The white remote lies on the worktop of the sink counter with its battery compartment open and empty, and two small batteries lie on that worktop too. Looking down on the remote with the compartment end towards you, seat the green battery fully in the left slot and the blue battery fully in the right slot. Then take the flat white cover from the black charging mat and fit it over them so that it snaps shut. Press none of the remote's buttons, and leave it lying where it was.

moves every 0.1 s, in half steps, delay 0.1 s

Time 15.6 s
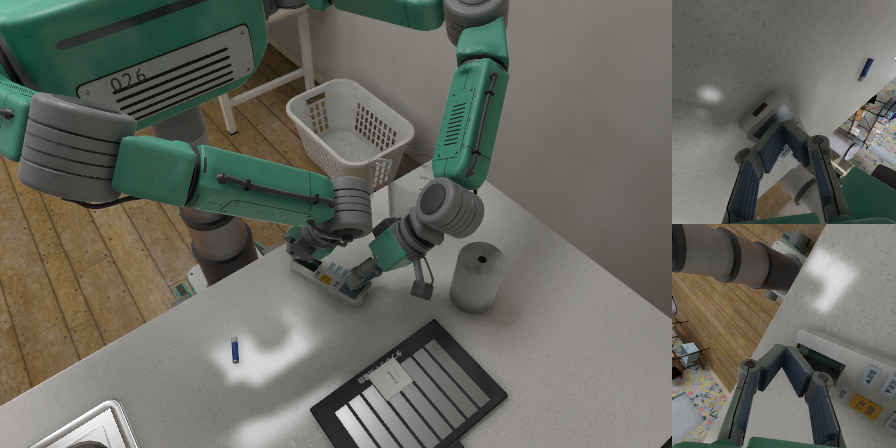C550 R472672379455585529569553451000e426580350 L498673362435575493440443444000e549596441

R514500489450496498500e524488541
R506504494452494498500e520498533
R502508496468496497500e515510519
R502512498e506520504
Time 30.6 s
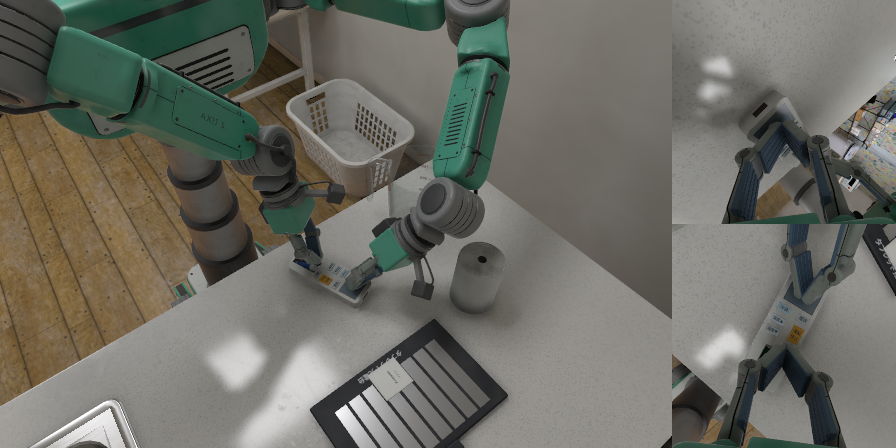C550 R481668371526594478494479402000e417554355 L498673362435575493440442444000e549596441

R508504498463416518500e514516505 L498514500
R508506498461416512500e507530482 L498518500
R508508494462420504500e503528480 L498520500
R508508494464426498500e504514494
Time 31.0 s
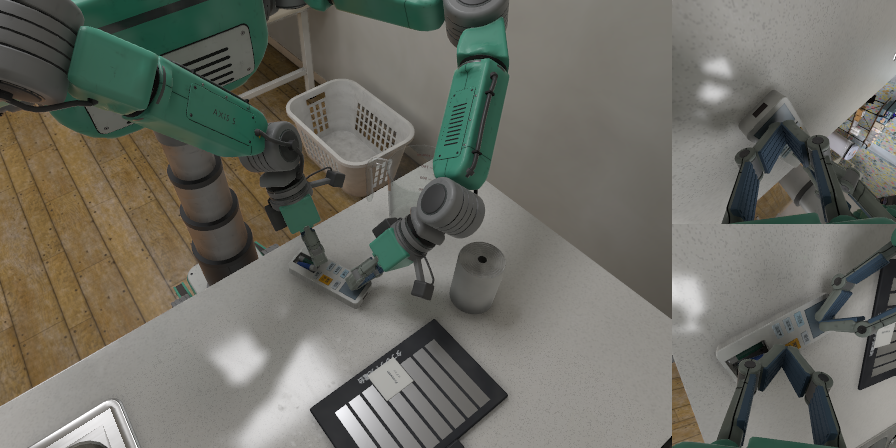C550 R483669371530591470545459420000e419557354 L498673362434575492440442445000e549596441

R506506498472440495500e500514490
R504504500482458497500e495520478
R502500496492478498500
R500500496496492498500
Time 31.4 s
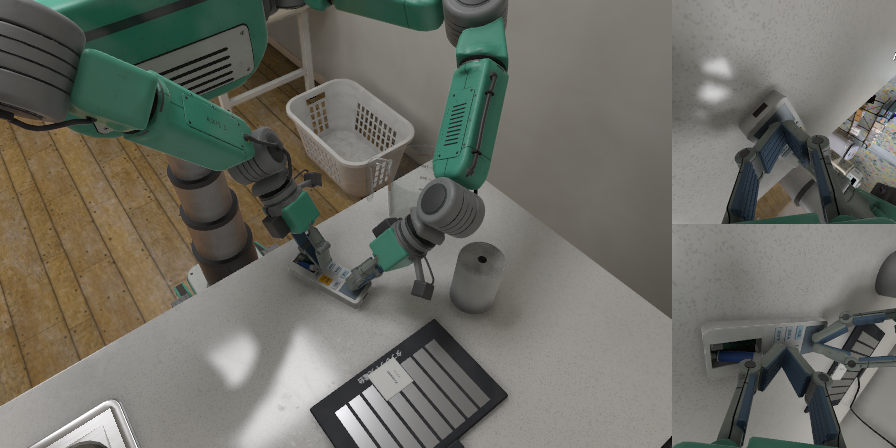C550 R485670371544584469569446452000e419560351 L498673362434575492440442445000e549596441

hold
hold
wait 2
R500498496
R502498496
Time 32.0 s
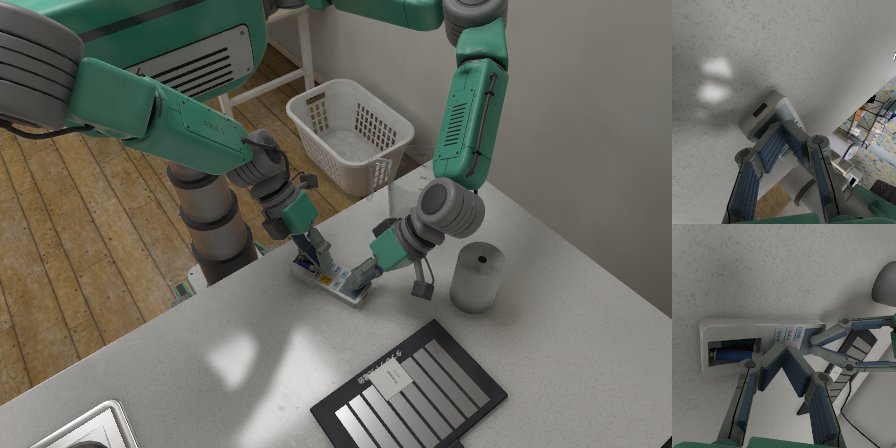C550 R485670371545584469569445453000e419560351 L498673362434575492440442445000e549596441

hold
hold
hold
R492500498502498500500
R484502501
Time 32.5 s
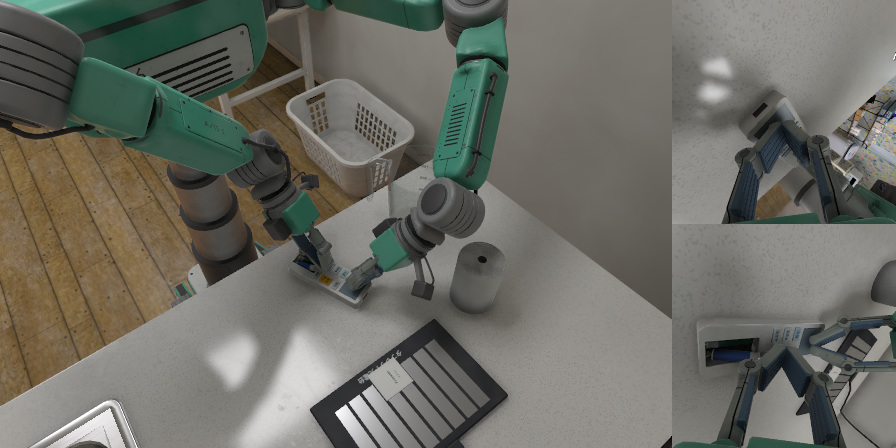C550 R485670370545584469569445453000e418560351 L498673362434575492440442445000e549596441

R484506503500498500500
R488508505
R492508502
R494508502
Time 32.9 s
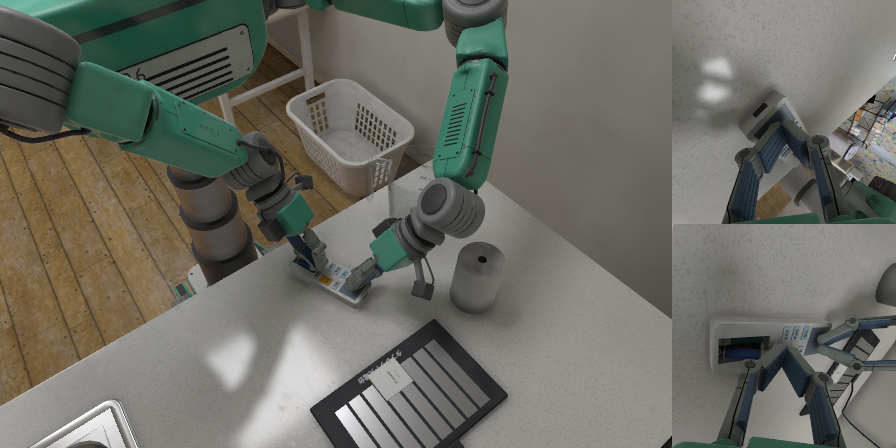C550 R482672371546584470570445454000e418561350 L498673362434575492440442445000e549596441

R492510504
R488514507
R490516504
hold
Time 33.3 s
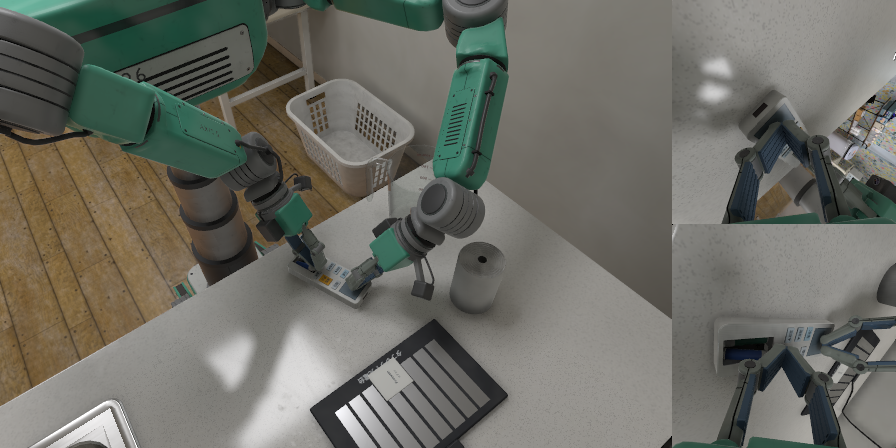C550 R482673372546583469570445454000e419562350 L498673362434575492440442445000e549596441

R494502502
hold
hold
hold
